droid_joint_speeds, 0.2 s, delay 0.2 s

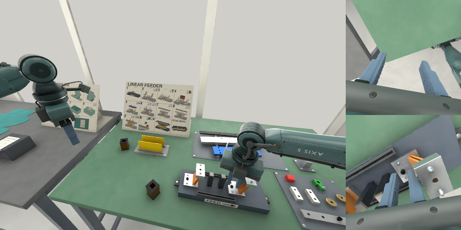R joints 91 38 -102 107 -92 80 85, 427 -137 71, -1 -1 -100, -28 -96 1, 18. L joints 117 80 -100 109 100 -104 -4, 379 402 235, 0 0 -100, -56 -83 0, 61. Torso joints 381. Base. Head 11 31. Camera 117 18 512, 84 17 -52, 20 -98 0

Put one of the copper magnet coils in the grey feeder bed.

[0.40, 0.25, 0.13, 0.17, 0.40, 0.24, -0.27, 0.84, -0.42, -0.64, -0.04, -0.74, -0.04, 0.42, -0.82, 0.45, 0.001, 0.000, 0.000, 0.00, 0.00, 0.00]
